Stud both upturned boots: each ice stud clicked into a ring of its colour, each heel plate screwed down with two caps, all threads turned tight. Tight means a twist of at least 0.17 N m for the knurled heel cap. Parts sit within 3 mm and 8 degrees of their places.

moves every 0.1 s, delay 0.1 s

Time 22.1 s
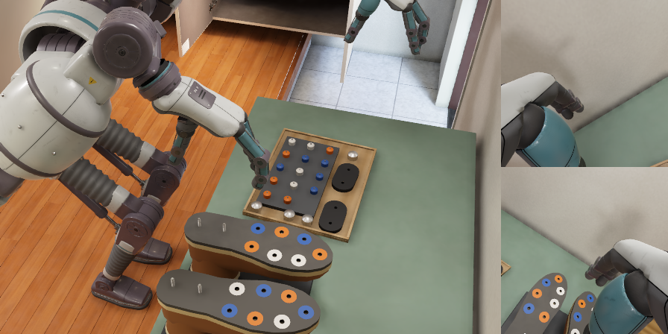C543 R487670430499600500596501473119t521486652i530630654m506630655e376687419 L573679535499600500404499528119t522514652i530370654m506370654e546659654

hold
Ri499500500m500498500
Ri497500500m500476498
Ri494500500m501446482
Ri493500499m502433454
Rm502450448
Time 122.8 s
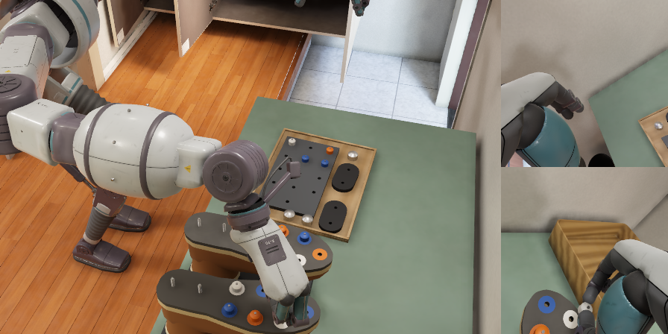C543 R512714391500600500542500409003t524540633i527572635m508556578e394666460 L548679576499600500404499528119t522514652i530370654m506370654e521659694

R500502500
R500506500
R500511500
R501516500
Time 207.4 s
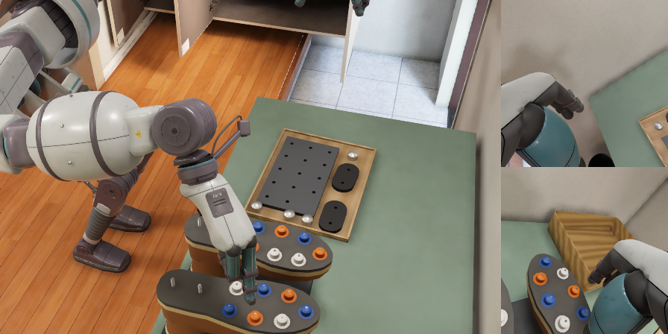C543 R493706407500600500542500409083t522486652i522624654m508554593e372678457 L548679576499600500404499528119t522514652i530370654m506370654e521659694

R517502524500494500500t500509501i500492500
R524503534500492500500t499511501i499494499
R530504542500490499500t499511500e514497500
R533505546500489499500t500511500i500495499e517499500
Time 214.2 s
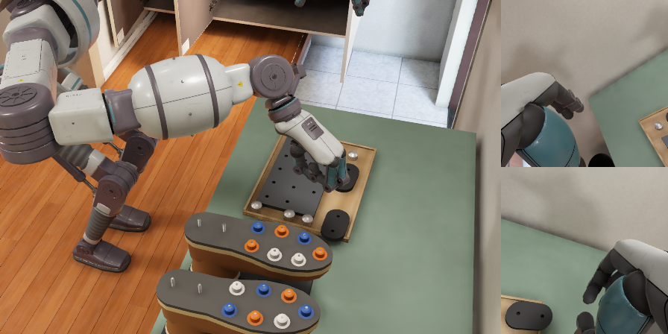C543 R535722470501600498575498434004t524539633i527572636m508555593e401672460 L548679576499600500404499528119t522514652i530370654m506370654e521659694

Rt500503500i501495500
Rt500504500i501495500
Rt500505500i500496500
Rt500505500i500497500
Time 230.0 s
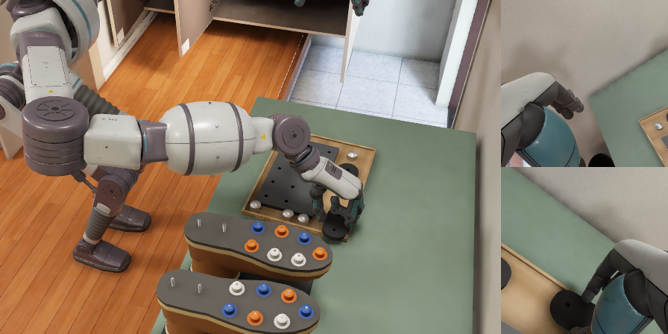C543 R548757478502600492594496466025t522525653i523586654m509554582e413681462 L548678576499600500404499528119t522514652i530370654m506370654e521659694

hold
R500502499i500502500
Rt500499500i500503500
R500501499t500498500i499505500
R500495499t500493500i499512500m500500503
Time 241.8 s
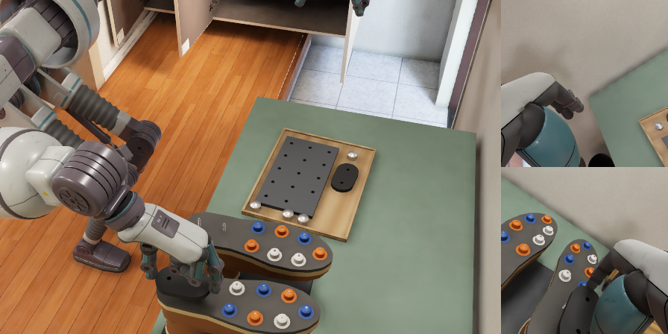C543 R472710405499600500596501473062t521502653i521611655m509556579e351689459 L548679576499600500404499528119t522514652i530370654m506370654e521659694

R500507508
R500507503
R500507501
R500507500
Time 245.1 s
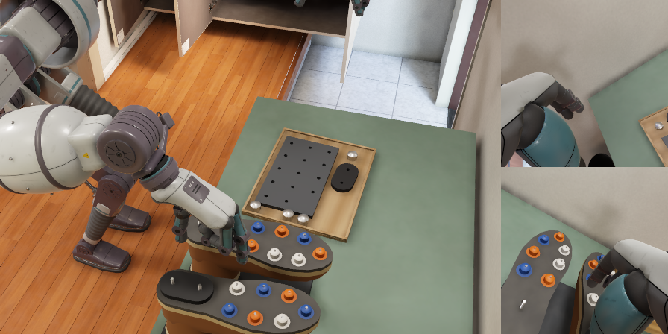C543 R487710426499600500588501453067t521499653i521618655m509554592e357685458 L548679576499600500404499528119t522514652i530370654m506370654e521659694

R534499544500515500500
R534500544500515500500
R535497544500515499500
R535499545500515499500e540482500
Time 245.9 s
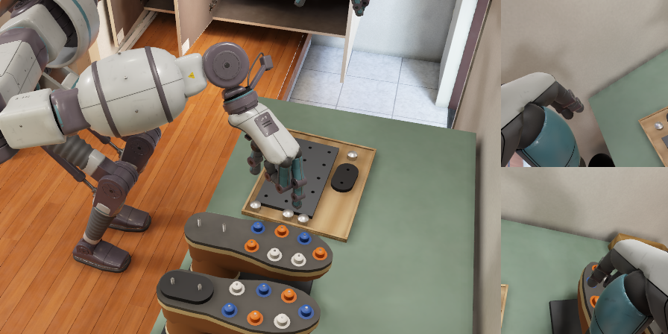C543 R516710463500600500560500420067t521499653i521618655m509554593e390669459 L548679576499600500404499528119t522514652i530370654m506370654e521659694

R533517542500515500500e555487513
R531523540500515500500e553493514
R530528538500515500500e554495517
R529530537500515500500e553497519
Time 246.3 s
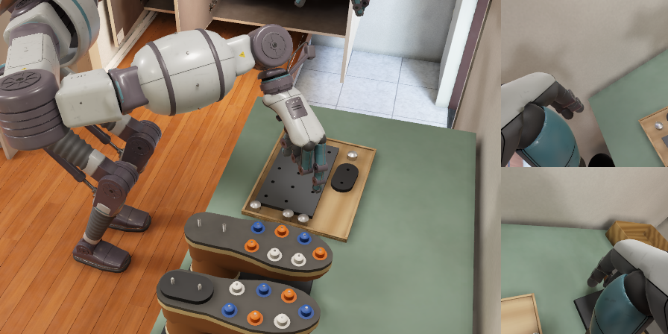C543 R530718480500600500539500408067t521499653i521618655m509554593e413665465 L548679576499600500404499528119t522514652i530370654m506370654e521659694

R529531536500515500500e554500522
R529532536500515500500e553503524
R528532537500515500500e553506527
R528531537500515500500e553509530
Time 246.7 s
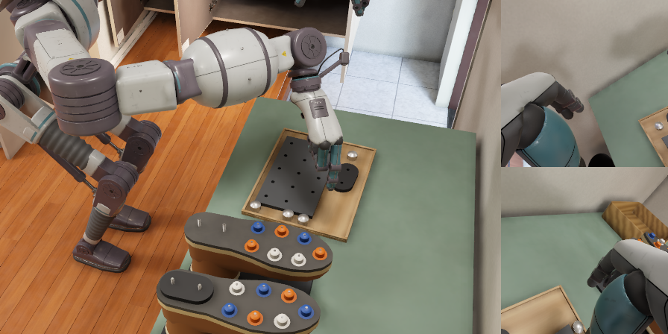C543 R542731496500600500518500402067t521499653i521618655m509554593e436666475 L548678576499600500404499528119t522514652i530370654m506370654e521659694

R528531536500515500500e550512531
R527528533500514500500e546513532
R523526530500512500500
R517519522500509500500
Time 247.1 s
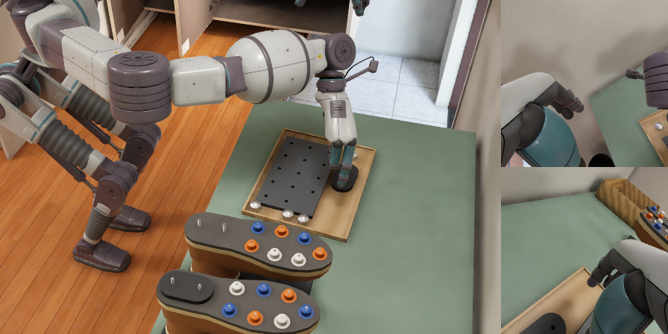C543 R554744510500600500497500400067t521499653i521618655m509554593e456671488 L548679576499600500404499528119t522514652i530370654m506370654e521659694

R510511513500505500500
R504505506500502500500
hold
hold
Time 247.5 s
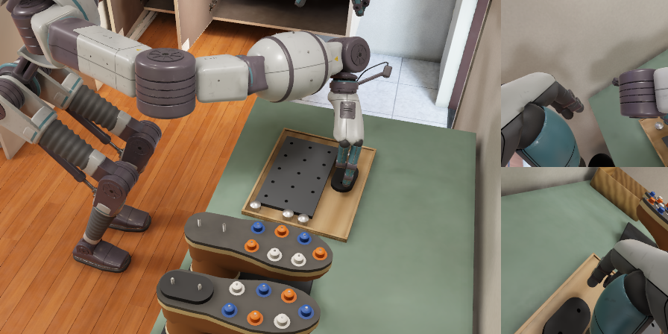C543 R558749515500600500489500401067t521499653i521618655m509554593e460673492 L548679576499600500404499528119t522514652i530370654m506370654e521659694

hold
R500505500
R501511500
R501515500
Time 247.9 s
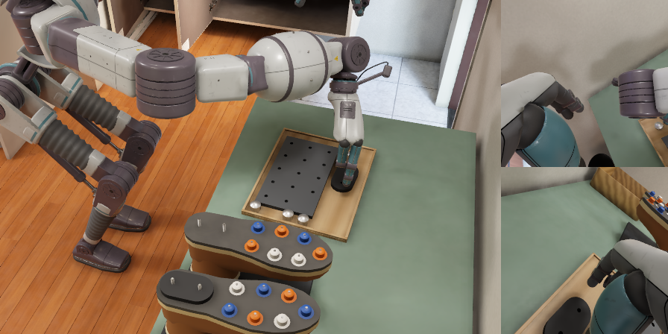C543 R558750515500600500490500401067t521499653i521618655m509554593e461674492 L548679576499600500404499528119t522514652i530370654m506370654e521659694

R501516500
R500514500
R500512500e500508499
R500509500e499509498
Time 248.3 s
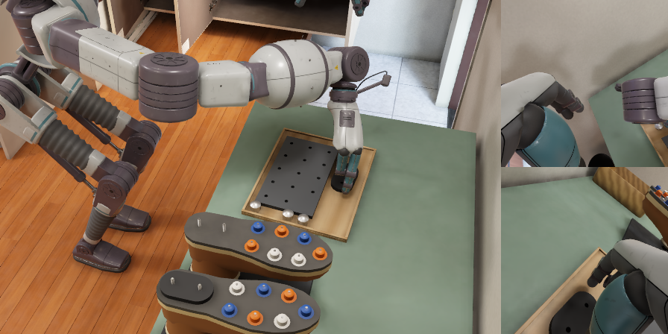C543 R558756515500600500490500401067t521499653i521618655m509554593e461677492 L548679576499600500404499528119t522514652i530370654m506370654e521659694

R500508500e500508499
R500505500
R500502500
hold
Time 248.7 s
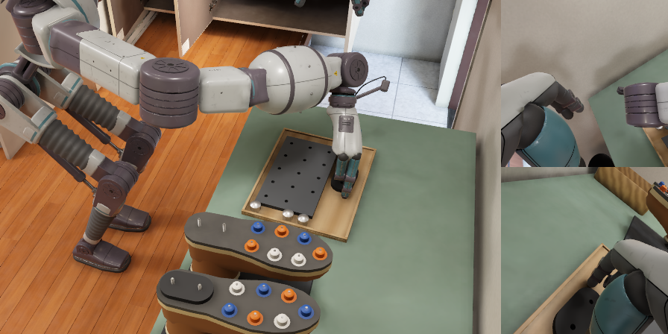C543 R558759515500600500490500401067t522499653i521618655m509554593e461679492 L548679576499600500404499528119t522514652i530370654m506370654e521659694

Rt500502500i500496500
Rt500504500i500495500
Ri500495500
Rt500504500i500494500
Rt500504500i500494500
Rt500504500i500494500
Rt500502500i501497500
Rt500506501i501493501m500500497
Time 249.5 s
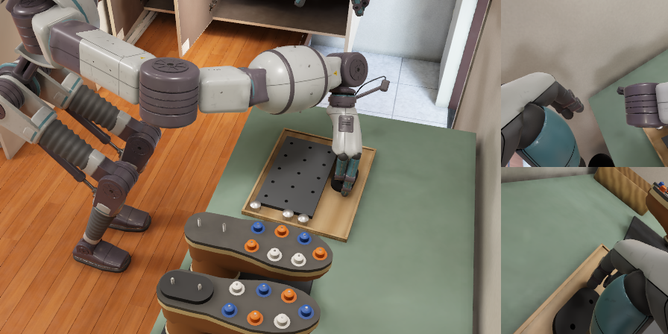C543 R558759515500600500490500401060t522502653i521612654m509554593e461679492 L548679576499600500404499528119t522514652i530370654m506370654e521659694

Rt500511501i501489501m500499496
hold
Rt500511500i501488500m500500496
Rm500500496
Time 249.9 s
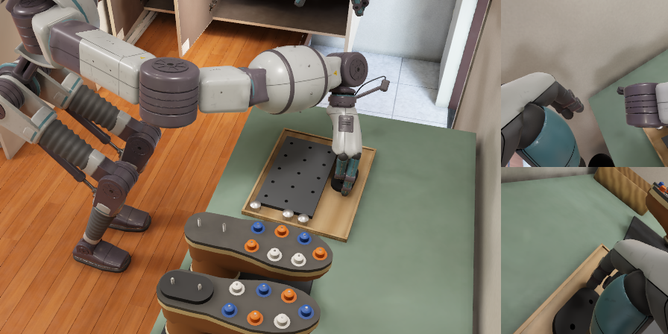C543 R558759515500600500490500401058t522503654i521611654m509553589e461679492 L548679576499600500404499528119t522514652i530370654m506370654e521659694

Rm500500496
Ri501489501m500500496
hold
Rm500500496
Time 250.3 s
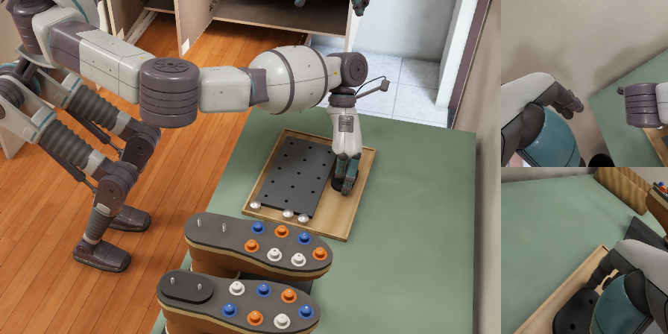C543 R558759515500600500490500401059t522503653i521611654m509554584e461679492 L548679576499600500404499528119t522514652i530370654m506370654e521659694

hold
R500498500m500501497
R500494500
R500485499
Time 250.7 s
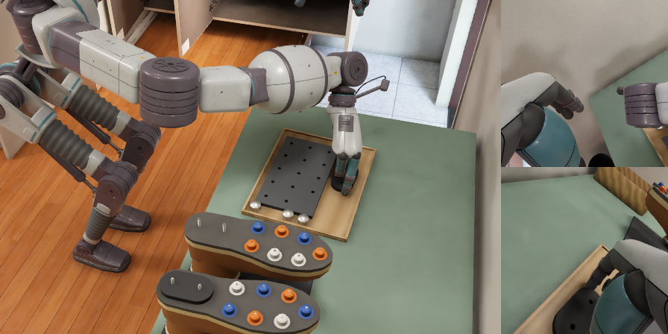C543 R558758515500600500490500401059t522503653i522611655m509555580e461678492 L548679576499600500404499528119t522514652i530370654m506370654e521659694

R498475498m500501498
R493471493500497500500
R486474485500490500500
R480477477500485500500e465490471
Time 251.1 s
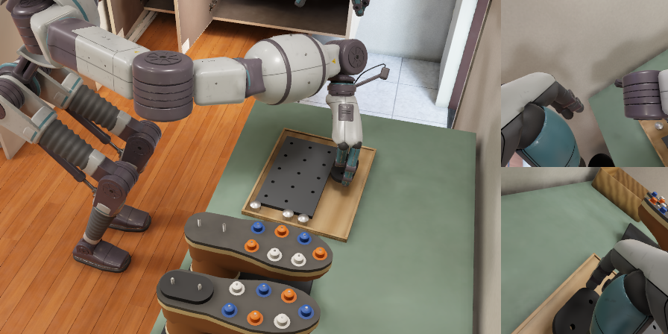C543 R555747512500600500496500400059t522503653i522611655m509556578e456672488 L548679576499600500404499528119t522514652i530370654m506370654e521659694

R476476473501483500500
R475475472501482500500
R475474473500482499500
R475475473500482499500
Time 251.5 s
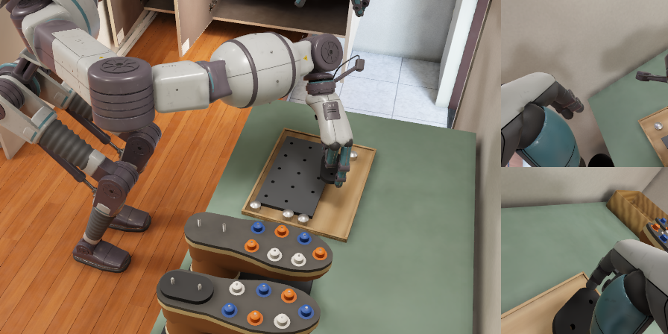C543 R545737501500600500522500402059t522503653i522611655m509556578e437668475 L548679576499600500404499528119t522514652i530370654m506370654e521659694

R475475472500482500500
R475474472500482500500
R475474472500482500500e450504479
R475474472501483500500
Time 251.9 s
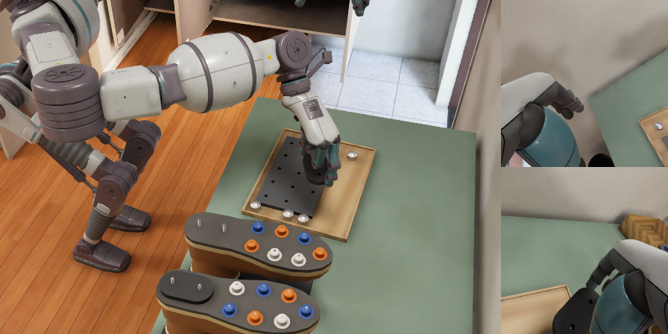C543 R534726490501600500547499412059t522503653i522611655m509556578e415667465 L548679576499600500404499528119t522514652i530370654m506370654e521659694

R474475472501483500500
R475475473500482499500
R475478473500482499500
R475481473500482500500
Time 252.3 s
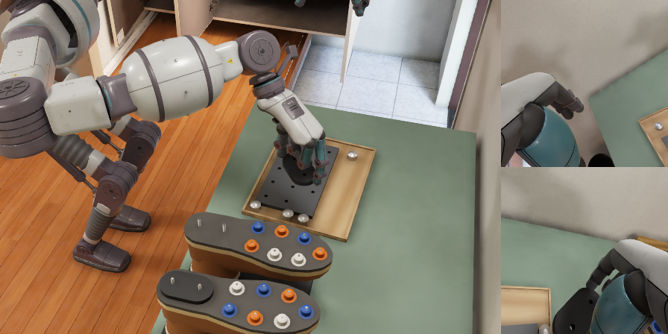C543 R523716478501600500569499427059t522503653i522611655m509556578e394669460 L548679576499600500404499528119t522514652i530370654m506370654e521659694

R475484472500482500500
R474487471500482500500
R471489468501483500500t501511501
R469493466501483500500
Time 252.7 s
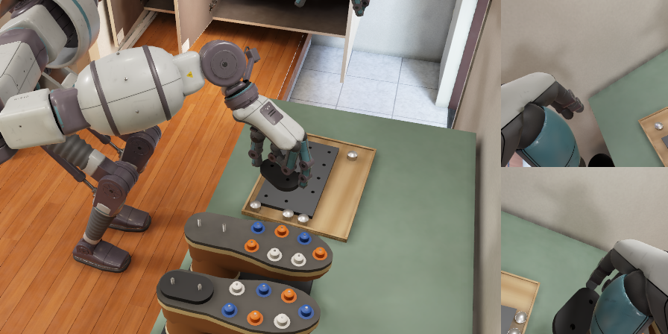C543 R512710466501600501585500448059t522503653i522611655m509556578e377675457 L548679576499600500404499528119t522514652i530370654m506370654e521659694

R469496465500482500500
R469498466500482500500
R470499466500482500500
R470500466500482500500
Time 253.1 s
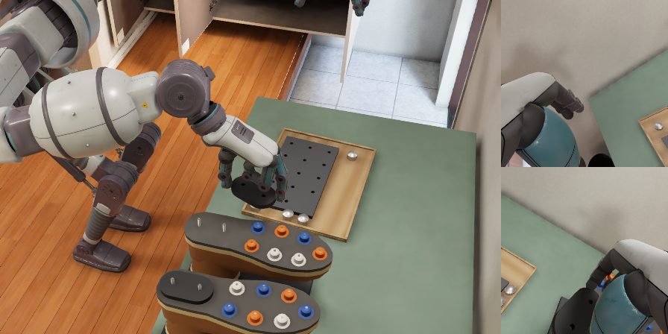C543 R499709452501600501596499472059t522503654i522611655m509556578e362682458 L548679576499600500404499528119t522514652i530370654m506370654e521659694

R470500466500482500500
R471500468500483500500
R473500470500484500500
R478500476499487500500
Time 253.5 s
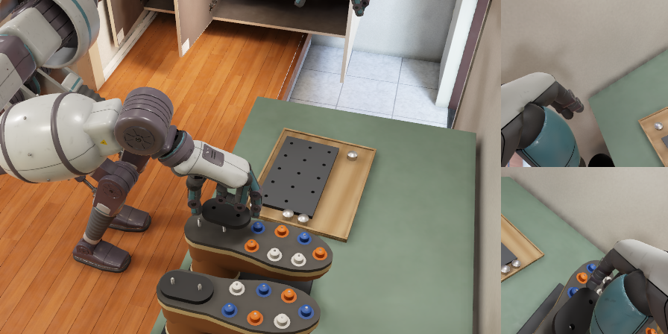C543 R486709438501600501600499497059t522503654i522611655m509556578e354687459 L548679576499600500404499528119t522514652i530370654m506370654e521659694

R485500484499491500500
R492500491500495501500
hold
hold
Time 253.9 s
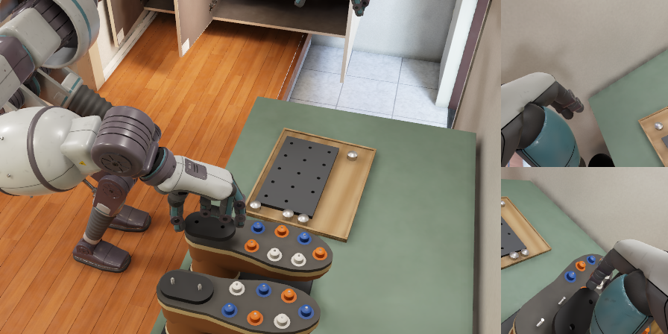C543 R482709434501600501600499506059t522503654i522611655m509556578e352688459 L548679576499600500404499528119t522514652i530370654m506370654e521659694

hold
R500502505
R500504511
R501507517
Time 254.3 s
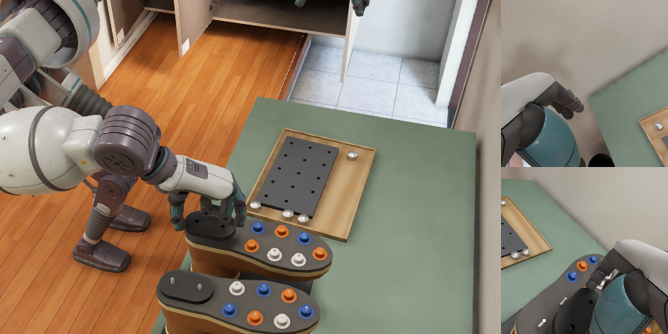C543 R482710436501600501600499506059t522503654i522611655m509556578e352688459 L548679576499600500404499528119t522514652i530370654m506370654e521659694

R501508520
R501508516
R501507509
R500507504
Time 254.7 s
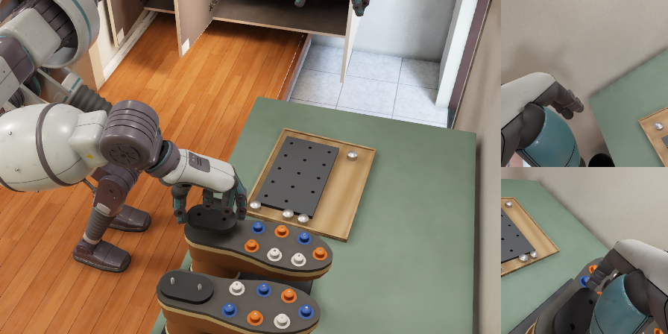C543 R483713442501600501600499506059t522503654i522611655m509556578e350690460 L548679576499600500404499528119t522514652i530370654m506370654e521659694

R500507501
R500507500
R500506500
R500506500
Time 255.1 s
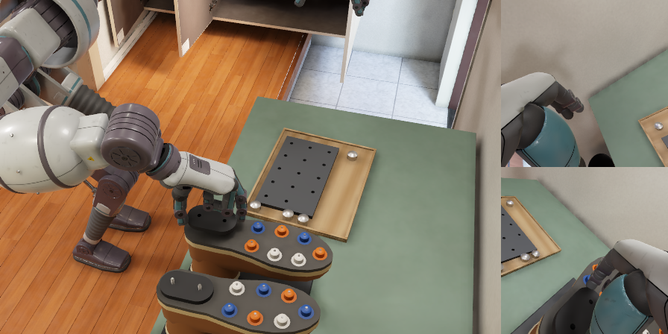C543 R482715443501600501600499506059t522503654i522610655m509556578e350690460 L548678576499600500404499528119t522514652i530370654m506370654e521659694

hold
hold
R500499500
R500500500
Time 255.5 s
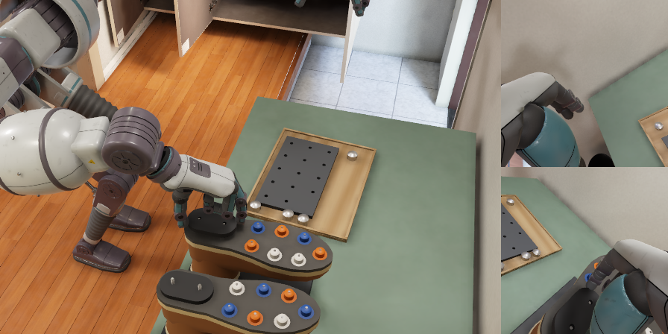C543 R482716443501600501600499506060t522503654i522610655m509556578e349690460 L548679576499600500404499528119t522514652i530370654m506370654e521659694

R500504500
R500507500
R500509500
R500508500
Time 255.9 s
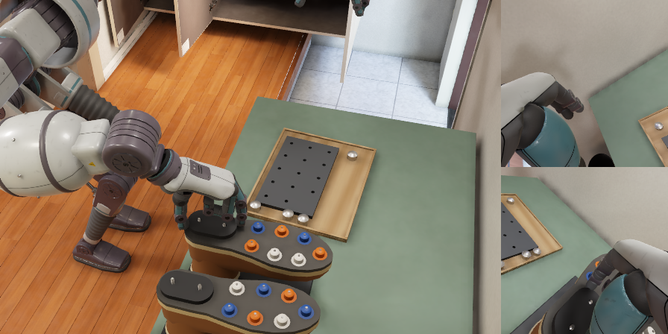C543 R482718443501600501600499506060t522503654i522610655m509556578e349691460 L548679576499600500404499528119t522514652i530370654m506370654e521659694

R500506500
hold
hold
R501501500t501506500i500495500
R500500500t501500500i500499500
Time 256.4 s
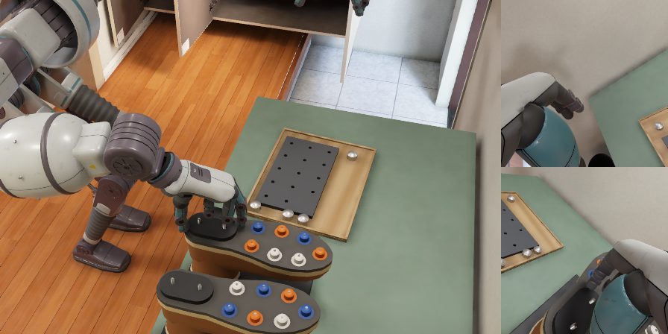C543 R482719443500600501600500506060t522503654i522610655m509556578e349691460 L548679576499600500404499528119t522514652i530370654m506370654e521659694

Rt500499500i500501500
Ri500501500
Rt500499500i500501500
Ri500501500
Rt500497500i500503500
R499499499i500502500
R499494499
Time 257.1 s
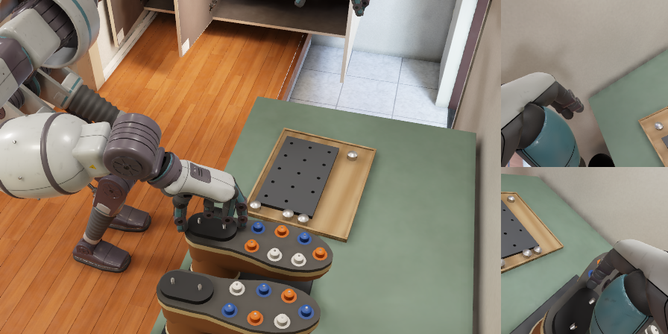C543 R482719443501600501600499506065t522499653i521614655m509556578e349691460 L548679576499600500404499528119t522514652i530370654m506370654e521659694

R501488501t499502500i500498500m500499515
R506480507500502500500t499506500i500494500
R513477515500505500500t499510500i500491500
R523484526500509500500t500511500i500490500
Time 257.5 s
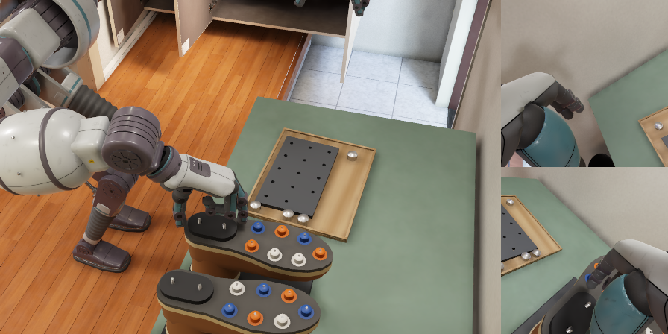C543 R484713444501600501600499504060t521502653i521611655m509554591e351689459 L548679576499600500404499528119t522514652i530370654m506370654e521659694

R532493536500513500500t500511500i500489500
R536498541499514500500t500511500i500489500e527486496
R537499542499514500500t500510500i500489500e531486496 Le501502499
R536502541500513500500t500510500i501489500e534485497
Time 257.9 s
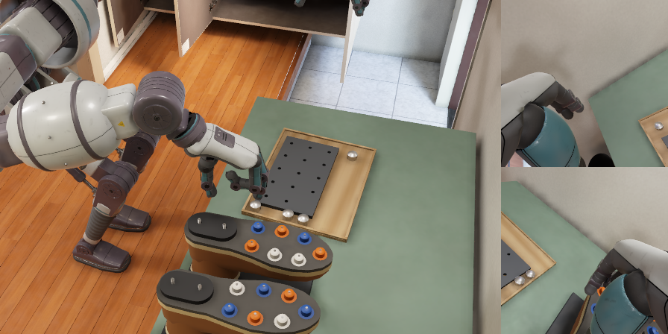C543 R497710459500600500599500485040t521515653i521597655m509555593e362683458 L548679576499600500404499528119t522514652i530370654m506370654e521659694

R536505540500512500500t500509500i501489500e535484498
R533509538500513500500t500509500i501495500
R532512537500514500500t500505500i500499500
R533516537500515499500t500502499i500496499m500500499
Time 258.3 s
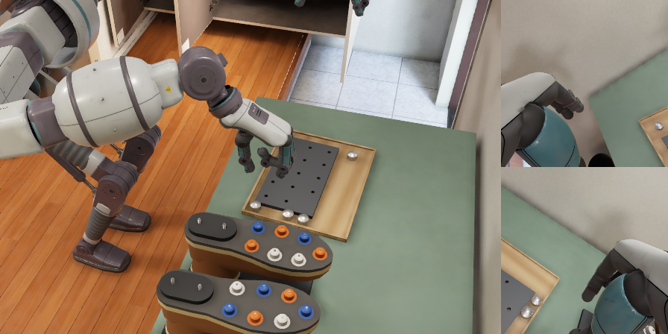C543 R512713475500600500594500466024t521526653i523587655m509555593e378676457 L548679576499600500404499528119t522514652i530370654m506370654e521659694

R533520538500515499500t500499500i500499500m499500500
R533522538500515500500t500503500i500498500e548487507
R533522537500515500500t500501500i500501500e552489510
R533523537500515500500t500506499i500495499m500500498e555492513
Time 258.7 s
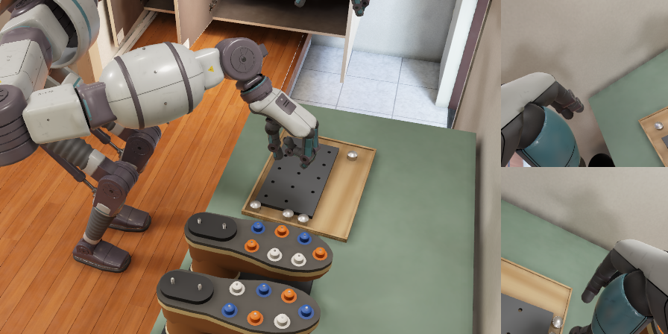C543 R526721491500600500585500447022t521528653i523585655m508554593e399670460 L548679576499600500404499528119t522514652i530370654m506370654e521659694

R533523537500514500500t500502500i500499500m501500500
R533522537500514500500t500502500
R533522538500514500500t500505500i500497500m500500498
R533523537499514500500t500499500i500501500m500500501e557498526
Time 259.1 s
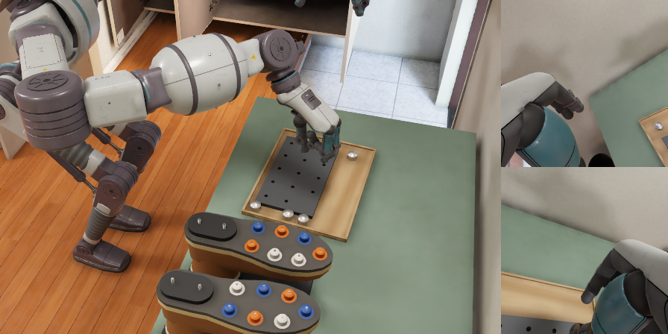C543 R540731506500600501571501430018t521531653i523584654m509554592e423666468 L548679576499600500404499528119t522514652i530370654m506370654e521659694

R533523537499514500500t500503500i500497500m499500500e557504529
R533523538500514500500t500498500i500503500m500500502
R532523537500514499500
R530520534499513499500
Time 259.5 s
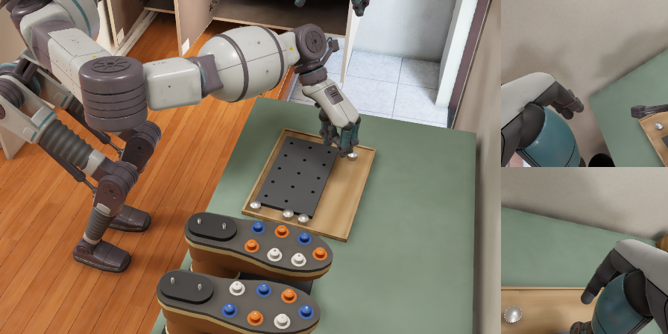C543 R554741522500600501555501417016t522532653i523583654m508554592e447668481 L548679576499600500404499528119t522514652i530370654m506370654e521659694

R526518530499512500500
R519513522500508500500e529511524
R512509514500505500500e516522511
R505504505e508519504
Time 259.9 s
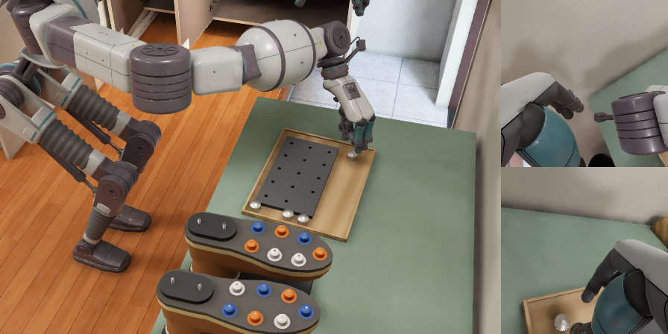C543 R564747533500600500542500409018t521531653i523585654m509554593e461673492 L548679576499600500404499528119t522514652i530370654m506370654e521659694

hold
hold
hold
hold
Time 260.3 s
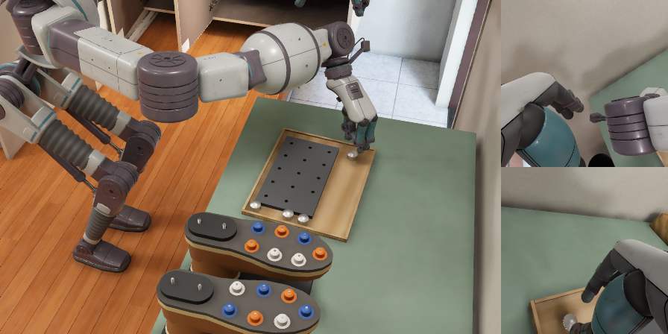C543 R565748534500600500541500409018t521531653i523585654m509554593e461675492 L548679576499600500404499528119t522514652i530370654m506370654e521659694

hold
R500504499
R500509499
R500515500
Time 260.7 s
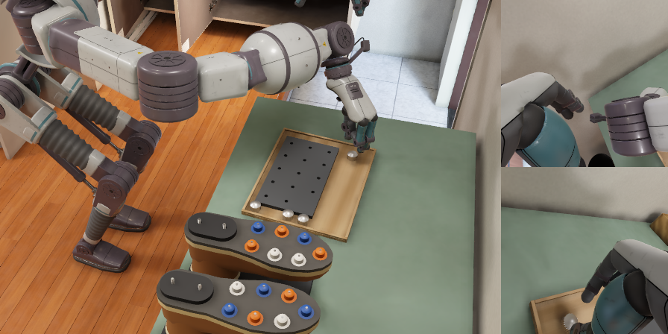C543 R565749534500600500541500409018t521531653i523585654m509554593e461676492 L548679576499600500404499528119t522514652i530370654m506370654e521659694

R500518500e501513499
R500517500
R500514499t500501500
R500509500t500504500i500497500
